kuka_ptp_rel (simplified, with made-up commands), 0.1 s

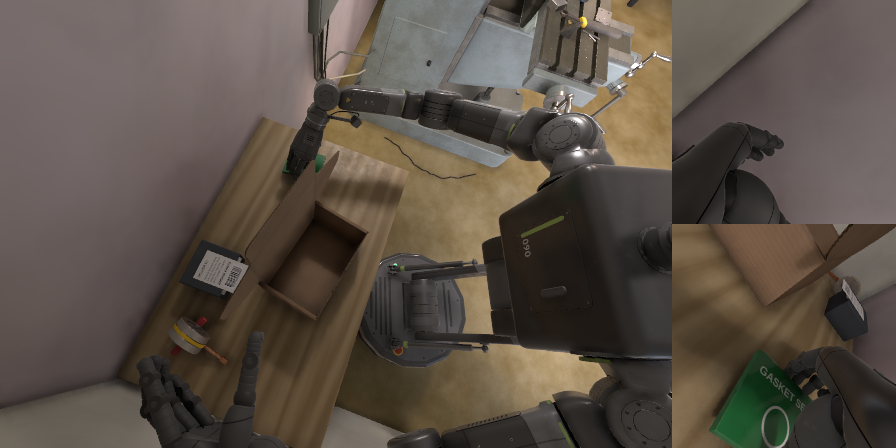R joints 37 44 -26 66 -95 74 95, 527 -364 36, 20 -4 -98, 24 97 1, 88, tips 15 -6 124, 21 97 125, 4 98 125, -13 92 122, -27 90 109. L joints 56 20 -3 96 58 -70 81, 601 154 500, 26 -97 -3, -95 -26 16, 96, tips 15 12 123, 21 -106 124, 4 -106 125, -13 -107 122, -28 -104 102. Torso joints 336. Base. Camera 493 125 869, -8 -33 -94, -99 -4 10

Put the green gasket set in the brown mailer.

R: PTP_REL {A1 -6.33, A2 3.30, A3 2.27, A4 8.30, A5 0.28, A6 -4.22, A7 2.35}
R: GRIP(73.4)
